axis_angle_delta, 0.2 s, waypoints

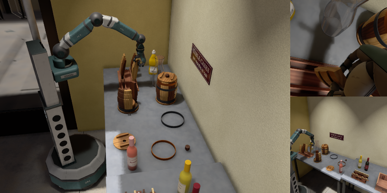R 606 -120 219, -41 47 -78, 48 -61 -62, 10, tips 18 28 108, 18 59 107, 6 46 66. Base. Camera -247 -1673 1169, 42 70 -58, 86 -51 1

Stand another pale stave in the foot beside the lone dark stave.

position: -1.0 -3.1 0.5; rotation: -0.01 0.05 -1.00 14.5; gripper: 0.0; thumb: -0.1 0.4 -0.4; index: 0.1 -0.5 -0.2; middle: 0.0 0.0 -0.3
base: 0.0 0.0 0.0
